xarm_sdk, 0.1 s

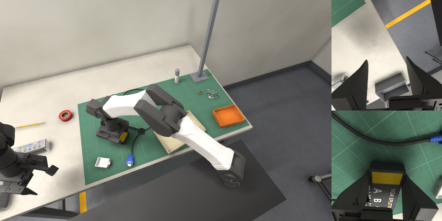R 424 12 756, 10 12 -99, -74 68 1, 60. L 313 312 875, -11 18 -98, -87 45 18, 75. Camera 19 -29 1495, 52 -23 -82, -41 -91 0
right.set_servo_cartesian([423.9, 12.1, 756.5, 179.6, 9.2, -132.5])
right.set_gripper_position(676)
left.set_servo_cartesian([313.2, 312.4, 875.3, 169.6, 6.2, -118.5])
left.set_gripper_position(848)

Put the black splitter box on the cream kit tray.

right.set_servo_cartesian([420.0, 7.9, 774.3, 179.4, 8.6, -132.1])
right.set_gripper_position(563)
left.set_servo_cartesian([313.0, 312.5, 875.0, 169.6, 6.2, -118.5])
left.set_gripper_position(847)
